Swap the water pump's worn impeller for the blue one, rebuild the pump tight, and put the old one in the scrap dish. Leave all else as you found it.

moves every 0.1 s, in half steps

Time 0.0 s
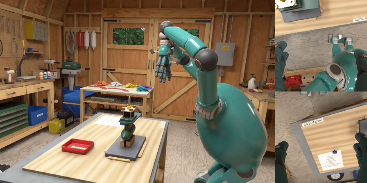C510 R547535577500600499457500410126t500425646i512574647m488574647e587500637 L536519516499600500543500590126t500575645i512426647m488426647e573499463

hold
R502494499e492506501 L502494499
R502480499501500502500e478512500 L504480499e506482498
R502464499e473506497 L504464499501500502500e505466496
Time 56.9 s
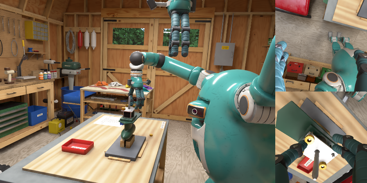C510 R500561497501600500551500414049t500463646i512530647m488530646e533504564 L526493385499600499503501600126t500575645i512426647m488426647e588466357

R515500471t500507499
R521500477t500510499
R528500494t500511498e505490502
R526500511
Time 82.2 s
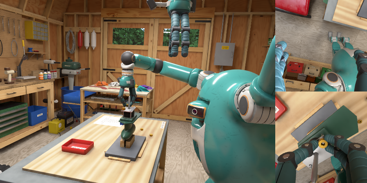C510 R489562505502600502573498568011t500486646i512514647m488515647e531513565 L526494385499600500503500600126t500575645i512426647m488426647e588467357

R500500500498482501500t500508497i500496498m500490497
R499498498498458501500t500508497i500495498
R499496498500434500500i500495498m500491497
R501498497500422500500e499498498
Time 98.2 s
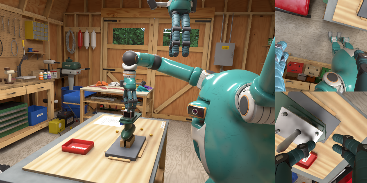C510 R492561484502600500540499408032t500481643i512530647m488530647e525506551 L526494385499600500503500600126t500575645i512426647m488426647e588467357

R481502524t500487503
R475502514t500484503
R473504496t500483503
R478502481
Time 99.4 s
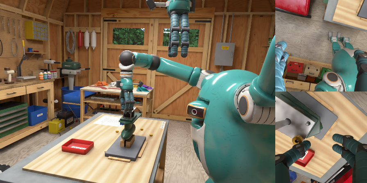C510 R490561478501600500541500409041t500472645i512530647m488530647e523507545 L525494385499600500503500600126t500575645i512426647m488426647e588467357

R516500530
R503502531t500497501
R493502533t500493502e511496524
R487502533t500489503
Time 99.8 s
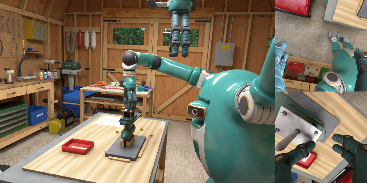C510 R492561484502600500540499408032t500481643i512530647m488530647e525506551 L526494385499600500503500600126t500575645i512426647m488426647e588467357

R480502527t500485503
R472504517t500483504
R474504504t500487502
R487500499t500499500
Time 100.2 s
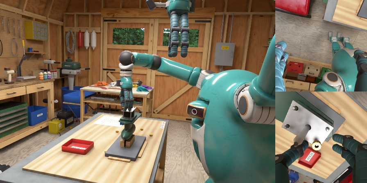C510 R487562487502600500540499408048t500465646i512530647m488530647e525506552 L525494385499600499503501600126t500575645i512426647m488426647e588467357

Rt500504499
hold
hold
hold
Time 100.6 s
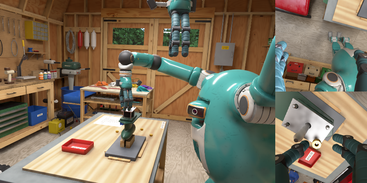C510 R487561487501600500540499408045t500468645i512530647m488530647e525506551 L526493385499600500503501600126t500575645i512426647m488426647e588467357

hold
R497502503t500505500i500495500m500494500
R497502508500498500500
R495502510t500505500i500495500m500494500
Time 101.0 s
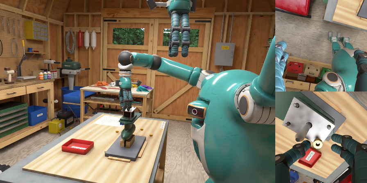C510 R487562488502600500540499409038t500472645i512527647m488526647e525507552 L526494385499600500503500600126t500575645i512426647m488426647e588467357

R497502508500498500500t500505500i500495500m500494500
R498500505500498500500t500505500i500495500m500494500
R498500505500498500500t500505500i500495500m500494500
R498500505500498500500t500505500i500495500m500494500
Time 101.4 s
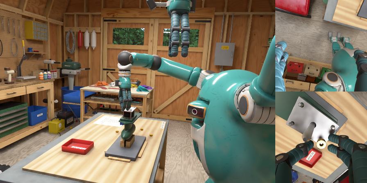C510 R486562489502600500542499409026t500478645i512521647m488520647e525507553 L526494385499600500503500600126t500575645i512426647m488426647e588467357

R499500503500498500500t500505500i500495500m500494500
R500500500500498500500t500505500i500495500m500494500
R500500500500498500500t500505500i500495500m500494500
R498500501500498500500t500505500i500495500m500499499
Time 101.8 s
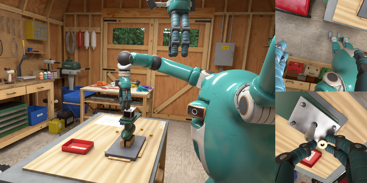C510 R486562490502600500543499410014t500484645i512515647m488514647e525507553 L526494385499600500503500600126t500575645i512426647m488426647e588467357

R499500503500498500500t500505500i500495500
R499500503500498500500t500505500i500495500
R499500503500496500500t500503499i500497499m500494499
R500500500500490500500t500505497i500495497m500490497
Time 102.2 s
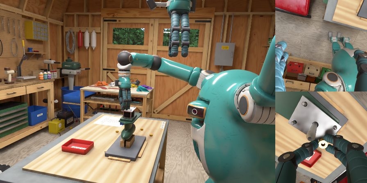C510 R486562490502600500545499411010t500487646i512513648m488515647e525507553 L526494385499600500503500600126t500575645i512426647m488426647e588467357

R500500500500480500500t500506497i500494497m500489497
R498498501501448502500t500506497
R498498501501418502500m500492497
R498498501499402503500t500507497i500494498m500491497
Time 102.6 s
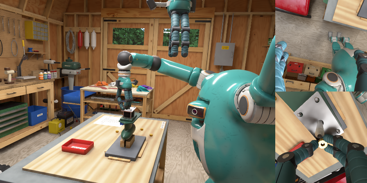C510 R485562490501600500574499433008t500487645i512512646m488513647e525508553 L526494385499600500503500600126t500575645i512426647m488426647e588467357

R497496499498400501500t500508496i500493497
R497496499500400500500t500509496m500490496
R499496498501406502500
R500496500501440502500
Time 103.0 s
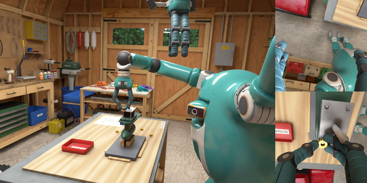C510 R485562489502600500600498499007t500488645i512512646m488513647e524511552 L525494385499600500503500600126t500575645i512426647m488426647e588467357

hold
hold
hold
R500486500500512500500
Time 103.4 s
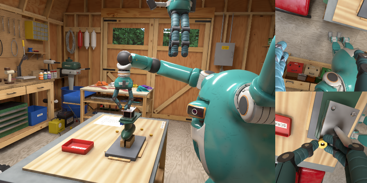C510 R485562489501600500600499509007t500487645i512511646m488513647e524511552 L526493385499600500503500600126t500575645i512426647m488426647e588467357

R498472501500526500500
R498458501500540500500
R500452504500548500500m500492497
R501430515500532500500t500503499i500497499m500496499
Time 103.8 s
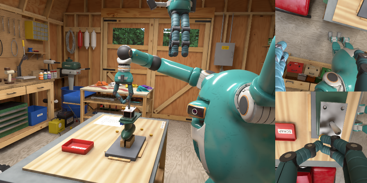C510 R485554490501600500599499483000t500495642i512506644m488505644e525507551 L526494385499600500503500600126t500575645i512426647m488426647e588467357

R503426520t500497504i500501503m500501503
R503456514t500497504i500501503m500500503
Rt500499503i500499502m500499502
Rt500500501i500499500m500499500
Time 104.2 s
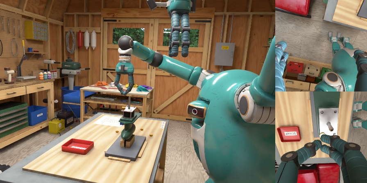C510 R485544492501600500598499478000t500493645i512507647m488505647e527502552 L526494385499600500503500600126t500575645i512426647m488426647e588467357

Rt500504498i500496498m500496498
R500502500500510500500t500502498i500499499m500499498 L500500500
R502506499500522500500t500495500i500506500m500506500
R501512497500538500500t500488501i500512501m500513501
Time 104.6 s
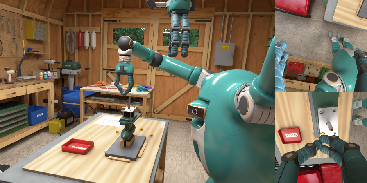C510 R485545492501600500596499471000t500493644i512506646m488505646e527502552 L525494385499600500503501600126t500575645i512426647m488426647e588467357

R500518496500554500500t500487501i500512501m500513501
R500522496502564499500
R499522496502568499500t500496500i500504500
R500522496500570500500
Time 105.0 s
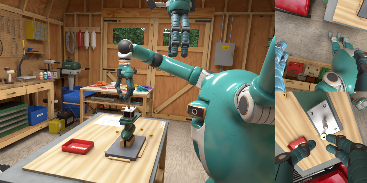C510 R485549491501600501573500432020t500481646i512517647m488517647e526503552 L525494385499600500503501600126t500575645i512426647m488426647e588467357

R500522496500570500500
R500522496502570499500
R500522496502570499500
R500520496500566500500
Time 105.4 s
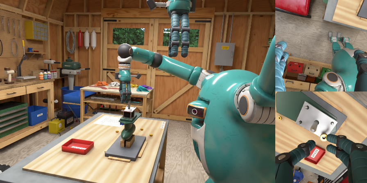C510 R485554491501600502529501404021t500480646i512518646m488518647e526503552 L525494385499600500503500600126t500575645i512426647m488426647e588467357

R501518497500560500500
R501518497500544500500
R501518497500526500500
R500522500499512498500
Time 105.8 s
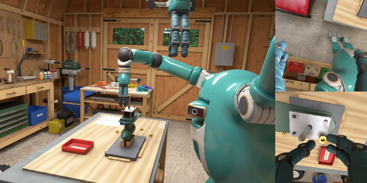C510 R486558490502600502496502400021t500480646i512518646m488518647e526504552 L525494385499600500503500600126t500575645i512426647m488426647e588467357

R500526500
R500520500500502500500
hold
hold
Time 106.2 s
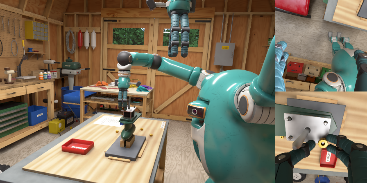C510 R486562490502600501494502400021t500480646i512518646m488518647e525505552 L525494385499600500503501600126t500575645i512426647m488426647e588467357

R502500499498498501500t500502500i500499500m500498500
R504500500t500505500i500495500m500495500
R503500501498498501500t500505500m500495500
R501500502t500505500i500495500m500495500
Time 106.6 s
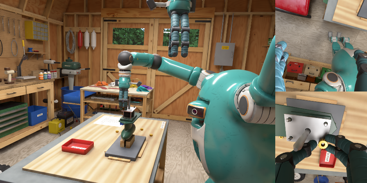C510 R486562490502600500495500400014t500484646i512515646m488516647e526506553 L525494385499600500503500600126t500575645i512426647m488426647e588467357

R501500502500498500500t500505500i500495500m500500499
R501500502500496500500t500505500i500495500m500500499
R501500502500486500500t500502499i500499499m500495498
R498500501500472500500t500505497i500496498m500491498
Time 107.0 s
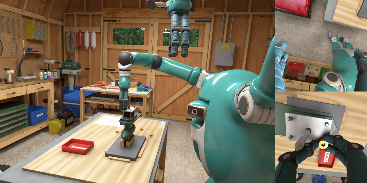C510 R486562490502600500500500400010t500487646i512513647m488516647e526506553 L525494385499600500503500600126t500575645i512426647m488426647e588467357

R498500501500442500500t500506496i500495497m500490497
R498498501500410500500t500506497
R498498501501396502500i500494498m500493498
R498496501499394503500t500507497m500492497
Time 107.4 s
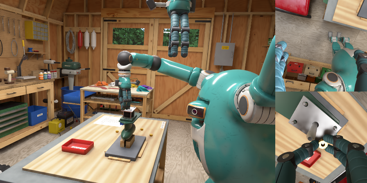C510 R486562490502600501555500416008t500488645i512512646m488514647e525508553 L525494385499600500503500600126t500575645i512426647m488426647e588467357

R499496498498392501500t500508497i500494498m500491497e497504499
R499496498500392500500t500509496i500493497
R499496498500392500500m500491497
R501496497498400501500
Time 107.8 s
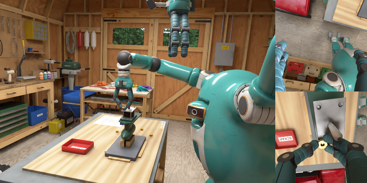C510 R485562489502600500598498482007t500487645i512511646m488513647e524510552 L525494385499600500503500600126t500575645i512426647m488426647e588467357

R502496499499438503500
R503496501501476502500
hold
hold
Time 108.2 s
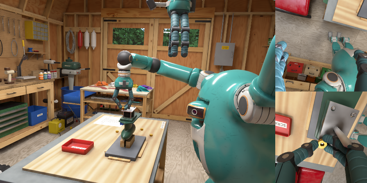C510 R485561489501600501599499510007t500487645i512511646m488513647e524511552 L525494385499600500503500600126t500575645i512426647m488426647e588467357

R500498500t500508497i500496499m500494498
R498498501499506498500t500503499i500499499m500498499
R498498501499522498500t500499500i500501500m500501500
R500500500500540500500t500498500i500502500m500502500
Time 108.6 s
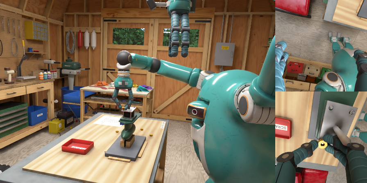C510 R485561489502600500600498499010t500486645i512512646m488515647e524511552 L525494385499600500503500600126t500575645i512426647m488426647e588467357

R501500502500574500500t500497500i500503500m500502500
R501500502502604499500
R503500501502618499500t500498500
R502500499500618500500t500499500m500500499
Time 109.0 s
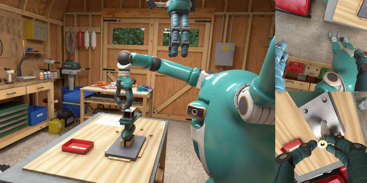C510 R485561490501600500572499431015t500483645i512514646m488517647e525509552 L525494385499600500503500600126t500575645i512426647m488426647e588467357

R501500502500620500500i500501500
R503500501501620497500
R502500499501620497500i500501500e507476497
R502500499500612500500
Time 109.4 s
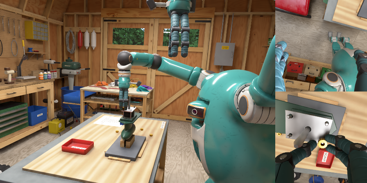C510 R486561490502600500491501400016t500483645i512515646m488517646e526505552 L525494385499600500503500600126t500575645i512426647m488426647e588467357

R500498500500572500500
R501502502
hold
hold
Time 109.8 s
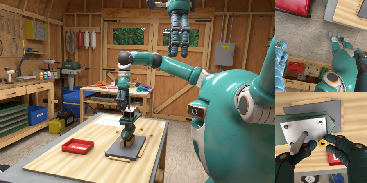C510 R486562490502600500471501404016t500483645i512516646m488517646e526504552 L525494385499600500503501600126t500575645i512426647m488426647e588467357

R504498500t500504500i500501500m500496500
R507498502t500505500m500495500
R504500500500498500500t500505500m500498500
R503500501500494500500t500505500m500500499
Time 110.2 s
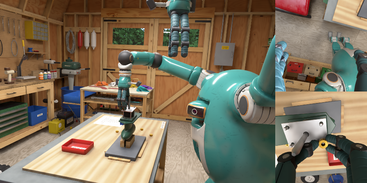C510 R486561490502600500472501404012t500487646i512517646m488516647e527504553 L525494385499600500503500600126t500575645i512426647m488426647e588467357

R501500502500480500500t500502499i500499500m500496499
R500500500500462500500t500505497i500496499m500492497
R499500498500428500500t500507496i500494498m500489496
R499500498501396502500m500491497
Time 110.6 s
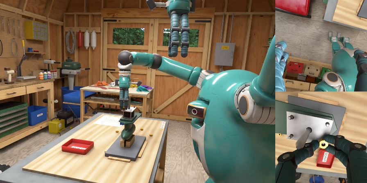C510 R486561490502600500512500401009t500488645i512513645m488515646e526505553 L525494385499600500503500600126t500575645i512426647m488426647e588467357

R499498498499382503500t500507497m500491497
R499498498498380501500t500508496i500497499m500491497
R499498498500378500500t500509496m500490497
R500498496500378500500
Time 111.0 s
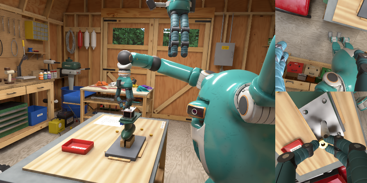C510 R485561490501600500585499448008t500488645i512512645m488514647e525508553 L525494385499600500503500600126t500575645i512426647m488426647e588467357

R500498496500380500500m500491497
R503498497498388501500
R504498499498428501500
R504498499500474500500
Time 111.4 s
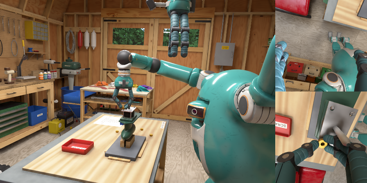C510 R485561489502600500600498509008t500488645i512512645m488513646e524511552 L525494385499600500503500600126t500575645i512426647m488426647e588467357

hold
hold
R500488500500512500500
R498478501500526500500
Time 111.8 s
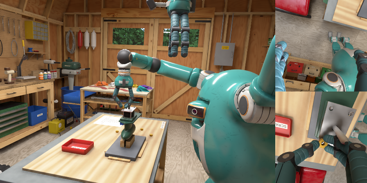C510 R485559489501600500600499504007t500489644i512512645m488514647e524510552 L525494385499600500503501600126t500575645i512426647m488426647e588467357

R498466501500540500500t500508497m500494498
R497456503500546500500t500505498i500499500
R499428515500532500500
R503408531
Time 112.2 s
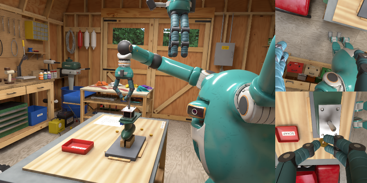C510 R485547492501600500598499479005t500490644i512512645m488514647e526505552 L525494385499600500503500600126t500575645i512426647m488426647e588467357

R506418555t500504499i500498499e529456525
R507450581e541460546
R509488602e547482568
R511520612500500500500e549508578
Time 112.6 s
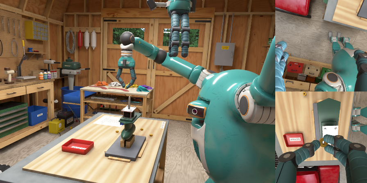C510 R486539510501600500598499479006t500490644i512512645m488514647e534497561 L525494385499600500503500600126t500575645i512426647m488426647e588466357

R508548610
R507562602501502502500
R507582591
R506590583
